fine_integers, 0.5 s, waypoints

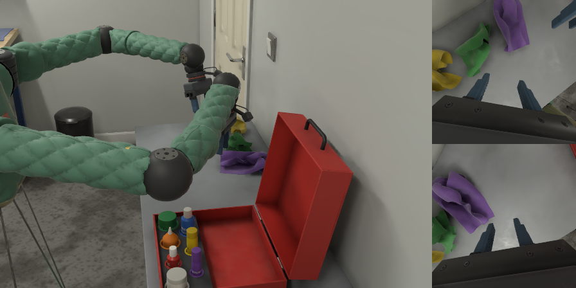R 792 8 118, -5 1 -100, -52 -86 2, 41. L 764 223 147, 16 -29 -95, -73 -68 9, 61. Base. Camera 532 -1376 831, 15 88 -45, 99 -17 1
79171,762,11762,30205,-8408,-744,4103,76442,22329,14703,26804,-11382,3817,6089,0,0,0

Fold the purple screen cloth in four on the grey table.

79880,1615,10414,28132,-13852,-368,3512,75284,22555,14685,24194,-13601,5939,6089,0,2,1
